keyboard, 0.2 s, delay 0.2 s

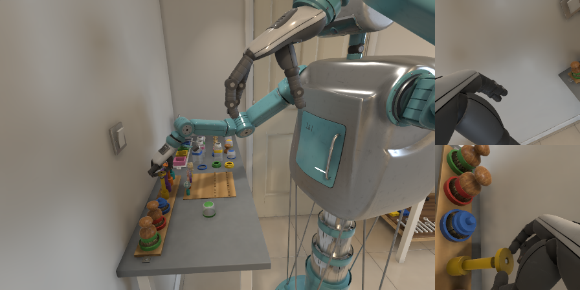R -259 444 819, -25 94 23, -70 -1 -72, 19, tips 17 23 106, 17 69 108, 6 44 68. L 77 78 363, 0 100 0, 98 0 22, 96, tips 15 12 123, 21 -106 124, 4 -106 125. Base. Camera 570, -2 37 93, 100 5 0

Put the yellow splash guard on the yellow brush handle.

R> f9 x3
